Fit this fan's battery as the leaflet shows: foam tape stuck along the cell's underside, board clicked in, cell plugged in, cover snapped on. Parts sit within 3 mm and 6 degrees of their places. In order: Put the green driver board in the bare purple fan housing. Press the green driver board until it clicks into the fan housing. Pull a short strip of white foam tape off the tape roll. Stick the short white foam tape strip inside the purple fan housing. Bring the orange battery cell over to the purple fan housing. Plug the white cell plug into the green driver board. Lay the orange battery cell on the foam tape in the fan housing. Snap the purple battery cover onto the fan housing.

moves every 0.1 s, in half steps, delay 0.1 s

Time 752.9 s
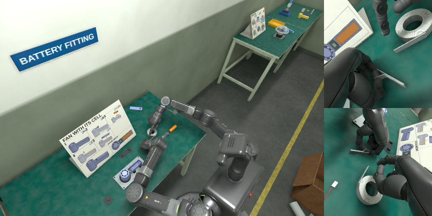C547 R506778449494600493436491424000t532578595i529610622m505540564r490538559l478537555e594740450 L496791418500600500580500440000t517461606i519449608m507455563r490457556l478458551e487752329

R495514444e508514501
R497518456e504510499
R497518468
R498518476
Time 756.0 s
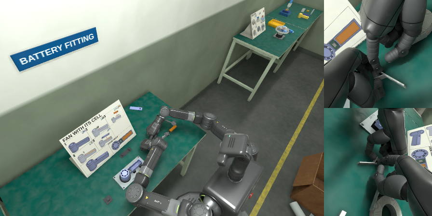C547 R505788437494600493436490424000t532578595i529611621m505540564r490538559l478537554e597746449 L496791418500600500580500440000t517461606i519449608m507455563r490457556l478458551e487752329

Ri500498501 L504498489
Ri500497501 L504496489
L504496489
L504498487
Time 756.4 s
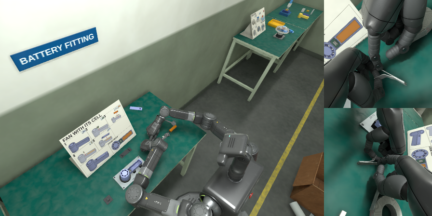C547 R505788437494600493436490424000t532578595i529611621m505540564r490538559l478537554e597746449 L497791416500600500580500440000t517461606i519449608m507455563r490457556l478458551e487752327

L504498487
Ri500496502 L504498487
L504498489
Ri499495502 L504498489
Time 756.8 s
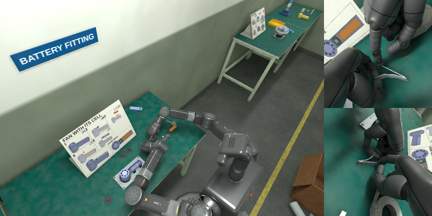C547 R505788437494600493436490424000t532578595i529611621m505540564r490538559l478537554e597746449 L497791414500600500580500440000t517461606i519449608m507455563r490457556l478458551e486752326

L504496489
L504496487
L502498488
Ri500495502 L502498489
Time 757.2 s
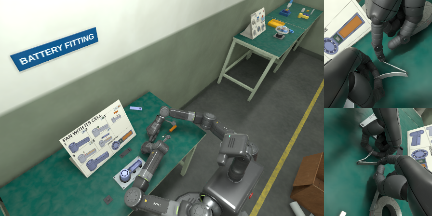C547 R505787437494600493436490424000t532578595i529610621m505540564r490538559l478537554e597746449 L498791411500600500580500440000t517461606i519449608m507455563r490457556l478458551e486753324

L500496490
L498496490
L498498488
L498498488
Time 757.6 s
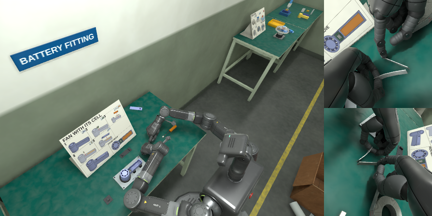C547 R505787437494600493436490424000t532578595i529610621m505540564r490538559l478537554e597746449 L498791409500600500580500440000t517461606i519449608m507455563r490457556l478458551e485753322

L496496488
L494496489
Ri499495501 L496496490
L498498490
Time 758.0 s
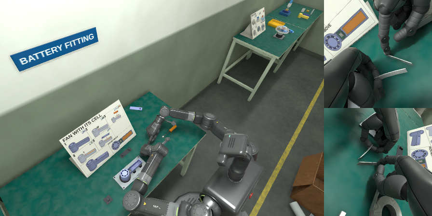C547 R505787437494600493436490424000t532578595i529610621m505540564r490538559l478537554e597746449 L497791407500600500580500440000t517461606i519449608m507455563r490457556l478458551e484753320

R502504500 L499498492
L499498494
Ri500495502
Ri500494502
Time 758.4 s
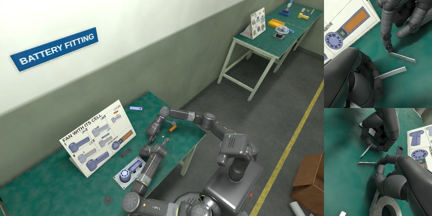C547 R505787437494600492436490424000t532578595i529610621m505540564r490538559l478537554e597746449 L496791406500600500580500440000t517461606i519449608m507455563r490457556l478458551e484753319

hold
Ri499495502
Ri499495502
hold
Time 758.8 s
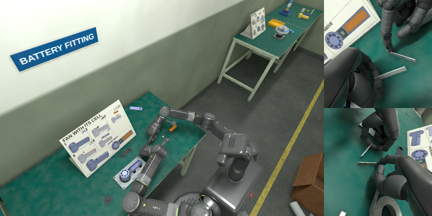C547 R505787437494600492436490424000t532578595i529610621m505540564r490538559l478537554e597746449 L496791406500600500580500440000t517461606i519449608m507455563r490457556l478458551e484753319

L502498502
hold
hold
hold
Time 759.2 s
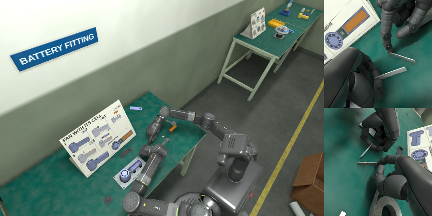C547 R505787437494600492436490424000t532578595i529610621m505540564r490538559l478537554e597746449 L496791406500600500580500440000t517461606i519449608m507455563r490457556l478458551e484753319

L503478495t500498499i501504497
L507456491t500499500i500501500e492476501
R502500502 L508446489t500501500i500499500e490470504
R503496504502500500500 L508446489t500502500i500498500
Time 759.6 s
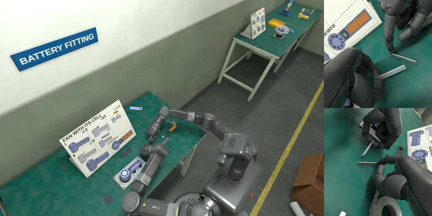C547 R505787437494600492436490424000t532578595i529610621m505540564r490538559l478537554e597746449 L497785405500600500580500440000t517462606i519449608m507455563r490457556l478458551e483749319

R503494504 L508448489t500503500i500497500
R503490504 L510448486t500504500i499497500
R502482502i501502499 L513452482t500508500i498488500m500501504r500501504l501502502
R503478504i501504499 L512454476t499513500i497481499m500502507l500501502
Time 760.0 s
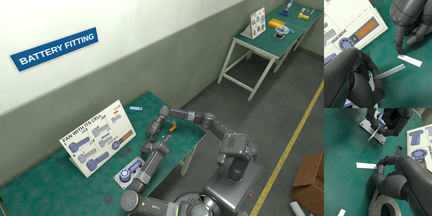C547 R505786438494600493436491424000t532578595i528605623m505540564r490538559l478537554e597745450 L499775403500600500580500440000t517465606i519445608m507455563r490457556l478458551e482745320

R503474504i501505499 L512458474t499516502i497475498m500502508r500502507l500501504
R503470504i500503499 L510462472t498517506i497473498m499500506r500500504l500501503
R502464502502496498500 L507470470t497516512i497471507m499499504r500499503l501502504e492480485
R502460500504494497500 L503474467500498500500t499515515i499475514m500499503r500500502l501502503e488470478
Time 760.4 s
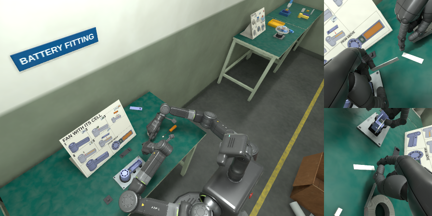C547 R505781439494600493436491424000t532578595i529610622m505540564r490538559l478537554e596742450 L501767397500600500580500440032t516484610i515415607m506457572r490459562l478460555e480741317

R499454494506488497500 L498478464500494498500t501510511i501485513r500500502l501501504e487464472
R500450490509482494500 L494480461500492498500t501504505i502498509m500500501l500500502e489460467
R500446488511478492500 L489486457498490498500i501507505r500501501l500500502e490462463
R500450488509480492500 L487490458498490500500t499500500i500511504r500501501e492474463
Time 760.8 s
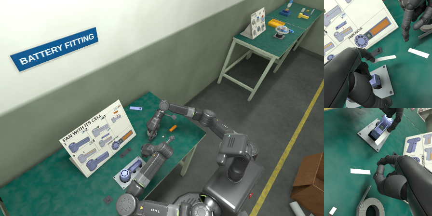C547 R505772438498600498444497417000t532578595i529610621m505540564r490538559l478537554e591735448 L500763390501600500582500443054t516496623i515396622m506456574r490458564l478461559e478733310

R501466492506488497500 L487492459500490500500i500511503e494476461
L487492459500490498500i500510501r500501501e496474460
R504496501500498500500 L488490461498490498500t499500500i500507500e496478460
L488490461498490500500t500501500i500505499
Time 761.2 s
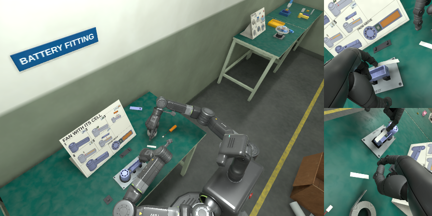C547 R505766437500600501450501413000t532578595i529610621m505540564r490538559l478537554e588732447 L497762381501600500586499450048t515496623i515410626m506457574r490460566l478461560e477729302

L487492459500490500500t501500500
L488494461500490498500t501500500i500501499
R502498498 L492494477t499500500
L499496492t499500500i500499499
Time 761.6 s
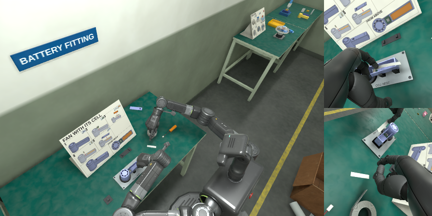C547 R505766437500600501450501413000t532578595i529610621m505540564r490538559l478537554e588731447 L494761374502600500590498456046t516496623i515413625m506457574r490460566l478461560e477728295

hold
Li499498500
hold
hold
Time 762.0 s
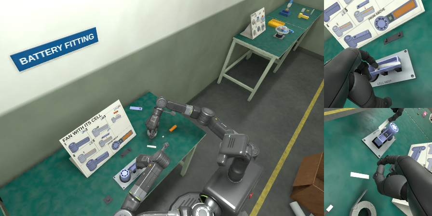C547 R505767437500600501450501413000t532578595i529610621m505540564r490538559l478537554e588732447 L494761374502600499590498456047t515496623i515411624m506457574r490460566l478461560e477728295

hold
R504498501
hold
hold
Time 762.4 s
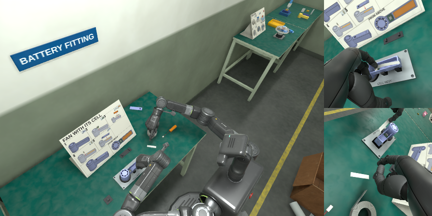C547 R505767437500600501450501413000t532578595i529610621m505540564r490538559l478537554e588732447 L493761373502600499590498456047t515496623i515411624m506457574r490460566l478461560e477728295

hold
Lt505498501i501497500m500500501
Lt532481500i501489498m500501515r500500505l501500501
Lt553457488i506464488m498472546r499491535l500500514
Lt552435470i507457480m497419545r494448554l492477541
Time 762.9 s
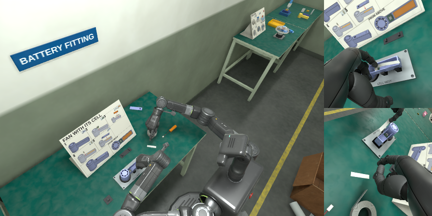C547 R505767437500600501450501413000t532578595i529610621m505540564r490538559l478537554e588732447 L494761373502600499590498456041t533487625i515404623m506458583r490461569l479462560e477728295

Lt523426456i509462478m499398515r493404531l483436537
Lt489437460i505482487m501421487r494405497l481422514
Lt480462475i504494495r497442477l486438486
Lt486486492i501501501m500493494l495474485
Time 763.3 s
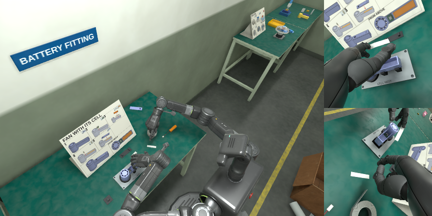C547 R505767437500600501450501413000t532578595i529610621m505540564r490538559l478537554e588732447 L494761374502600499590498456031t568404578i524361602m504356611r483365607l461395599e477728295

Lt496502505i502507506m500520511r500506504
Lt493511514i501513511m500576514r503554522l503521513
Lt485518517i501522515m501602476r506598499l513565510
Lt476520514i501517511m501580443r507591457l518580477
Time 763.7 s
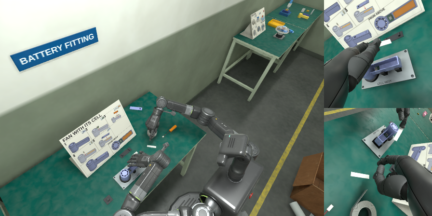C547 R505767437500600501450501413000t532578595i529610621m505540564r490538559l478537554e588732447 L494761373502600499590498456003t555404584i526370610m504402626r484389618l461392597e477728295

Lt481514508r508553442l513558454
Lt489507503i502505503r504511458l507521459
Lt497503500i503504502m500499493r499500485l503501484
Lt500502500i503505503m500500497r499499494l502499495
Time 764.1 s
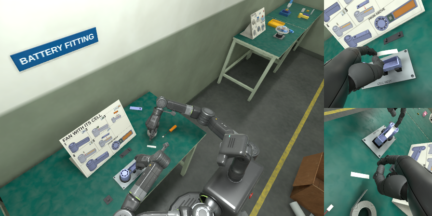C547 R505767437500600501450501413000t532578595i529610621m505540564r490538559l478537554e588732447 L494761373502600499590498456000t533421595i528385619m505460566r491463562l477464559e477728295

Lt500501500i502507503r499500498l501499496
Li500507503
hold
Rt502501500i500502499m500500501
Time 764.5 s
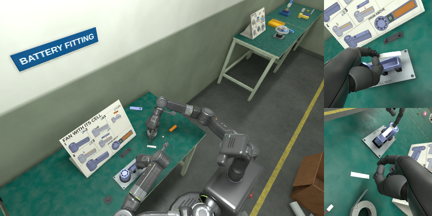C547 R505767437500600501450501413000t532578595i529610621m505540564r490538559l478537554e588732447 L494761373502600499590498456000t533422595i530393623m505460564r490462559l478463555e477728295

Rt510506497i500510496m500497515r500499505l501500501 Li499502500
Rt518512494i499523486m500521551r499504536l500499517
Rt520518487i498526482m499576558r496545561l493519544
Rt515520481i498519485m499612523r493601538l483563543 Li499498499
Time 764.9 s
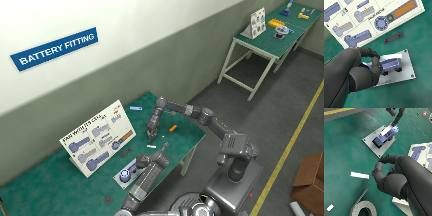C547 R505767437500600501450501413000t546586592i528626613m505543599r489535580l479535564e588732447 L494761373502600499590498456000t533422595i529396623m505460564r490462559l478463554e477728295

Rt506515484m499590492r494598508l481582517 Li499497499
Rt500509490i500505494l485564491 Li500496499
Rt498502498i499499500m500507494 Li500496499
Rt501492505i493479517m499480511r500494504l498505495
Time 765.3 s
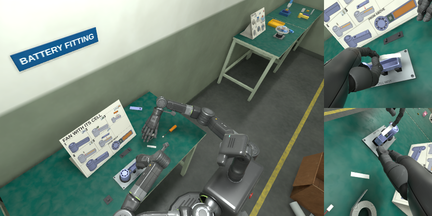C547 R505767437500600501450501413025t556604574i527640600m504647608r483637605l458615593e588732447 L494761373502600499590498456000t533422595i528392622m505460564r490462559l478463554e477728295

Rt497477513i490445528m499433515r502454517l503481511 Li500498499
Rt487464513i493419522m501404483r505413496l513439508
Rt473456504i498428507m503422457r506415460l518426482
Rt470461495i500458497m502462456r505449450l514444461
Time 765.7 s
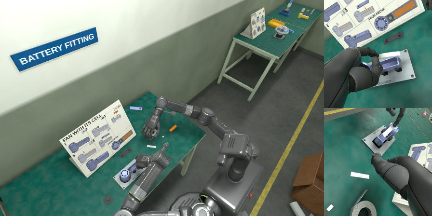C547 R505767437500600501450501413000t547577588i517576629m505563612r486570615l467577604e588732447 L494761373502600499590498456000t533422595i528390621m505460564r490462559l478463554e477728295

Rt479474493i500485497l509480464
Rt490490495i500498500m500498493l504497482
Rt497498498i500498500m500500495r500500494l501500493 Li501500501
R494496487t498499499i500497499 L499500496
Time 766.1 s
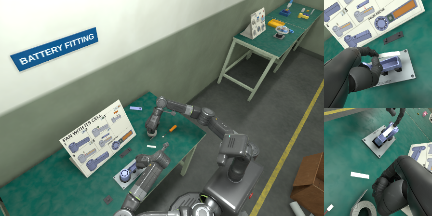C547 R505767437500600501450501413000t523546581i517550625m506543578r490540570l478539562e588732447 L494761373502600499590498456000t533422595i528389621m505460564r490462559l478463554e477728295

R478496463i500498499 L497508492
R463494443 L494514489500500502500i500501500
R458494438 L492516489i500501500
R460494438e460488468 L492514489
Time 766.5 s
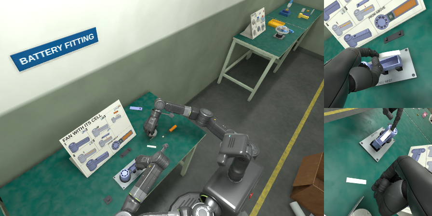C547 R499766429500600501451501413000t521544581i518546624m506544574r490540566l477539560e582731442 L492763372502600499590498456000t533422595i529390622m505460564r490462559l478463554e477729292

R462494439500502500500 L492514489i500499499
R462492441 L494514489
R460492440 L494514489
R460494440e459486456 L496510490i499500500
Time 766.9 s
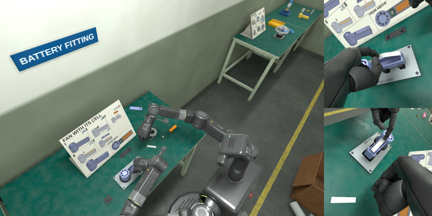C547 R491765417501600501450501414000t521544581i518546624m506544574r490540566l477539560e574729435 L490766370501600499590498456000t533422595i529389621m505460564r490462559l478463554e478731288

R460494440e460476454 L499504496
R470494452e470476462
R486494476e484486478
Re495496493
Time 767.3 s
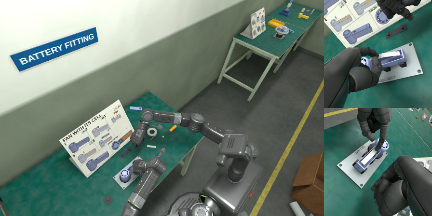C547 R483764406501600501450501413000t521544581i518546624m506544574r490540566l477539560e568725428 L489768369501600499590498456000t533422595i528390621m505460564r490462559l478463554e478731288

Li500501501
R504498499
hold
Li501500500
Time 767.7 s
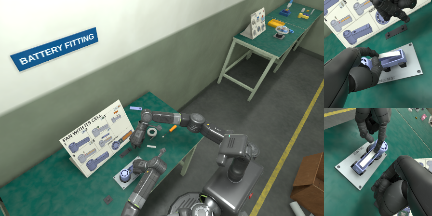C547 R483765406500600501450501414000t521544581i518546624m506544574r490540566l477539560e568725428 L490768369501600499590498456000t533422595i528390622m505460564r490462559l478463554e478731288

hold
L502500500i501499499
L500508498500504500500
L497518496500508500500
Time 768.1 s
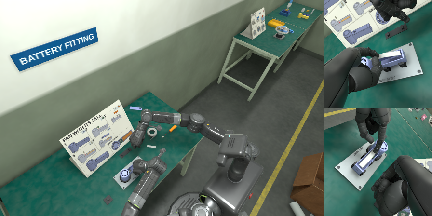C547 R483765406500600501450501414000t521544581i518546624m506544574r490540566l477539560e569725428 L489768369501600499590498456000t533422595i529390621m505460564r490462559l478463554e478732287

L495522497500508502500
L495520497500508502500i499500500
L498516498i499501500
L499514496
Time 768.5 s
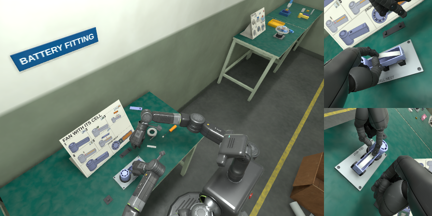C547 R483765406500600501450501414000t521544581i518546624m506544574r490540566l477539560e569725428 L488773368501600499587499450000t533422595i529390621m505460564r490462559l478463554e479734284

L500512498500500500500
L499512496i500501501
L500510498
L500510498
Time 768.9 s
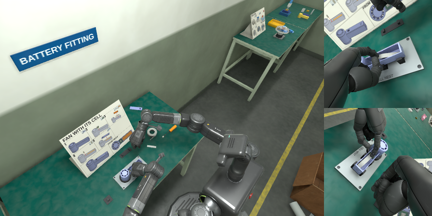C547 R483765406500600501450501414000t521544581i518546624m506544574r490540566l477539560e569725428 L487776368501600499587499450000t533422595i528391621m505460564r490462559l478463554e479735282

L502508498i500499500
L502508498
hold
hold
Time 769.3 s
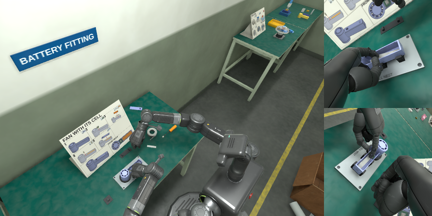C547 R483765406500600501450501414000t521544581i518546624m506544574r490540566l477539560e569725428 L487778367501600499587499450000t533422595i529390622m505460564r490462559l478463554e479736282

Li501499499
hold
hold
Li500501500
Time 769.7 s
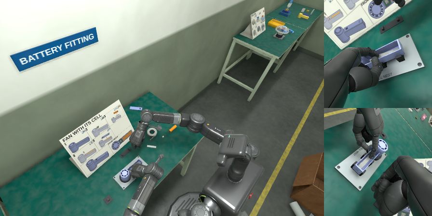C547 R483765406500600501450501414000t521544581i518546624m506544574r490540566l477539560e569725428 L487778367501600499587499450000t533422595i529389621m505460564r490462559l478463554e479736282

hold
hold
L504496501
hold
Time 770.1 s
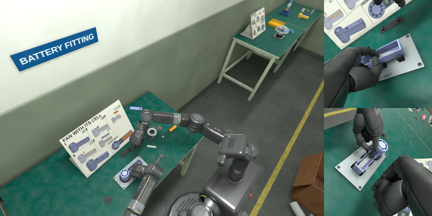C547 R483765406500600501450501414000t521544581i518546624m506544574r490540566l477539560e569725428 L487778367501600499587499450000t533422595i529390621m505460564r490462559l478463554e479736282

Li499500501
L502498500
hold
hold
